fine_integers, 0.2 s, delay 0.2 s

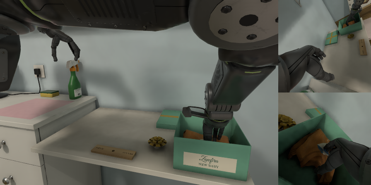R 460 -448 45, -2 -1 -100, 97 22 -2, 65, tips 12 0 105, 17 78 106, 4 77 106, -10 78 102, -23 77 91. L 382 72 312, 0 0 -100, -80 61 0, 59, tips 12 -3 105, 18 -75 106, 3 -75 105, -11 -76 103, -23 -77 91. Base. Camera -58 -512 326, 84 50 -22, 50 -86 -2
46039,-44772,4452,-19500,-24460,303,6493,1241,11,10512,1733,7803,10608,359,7725,10572,-1028,7754,10211,-2259,7726,9086,38246,7227,31210,-13921,28129,-11,5920,1242,-349,10458,1778,-7529,10554,306,-7531,10529,-1078,-7575,10259,-2308,-7714,9096,0,0,0

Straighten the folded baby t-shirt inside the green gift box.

46083,-44687,4920,-19504,-24472,245,7992,1246,-601,10474,1732,8532,10522,361,8562,10560,-1022,8565,10252,-2328,8419,8794,38230,7230,31216,-13924,28132,-28,5948,1245,-352,10456,1772,-7487,10551,301,-7549,10530,-1074,-7533,10258,-2302,-7756,9111,-14,2,2
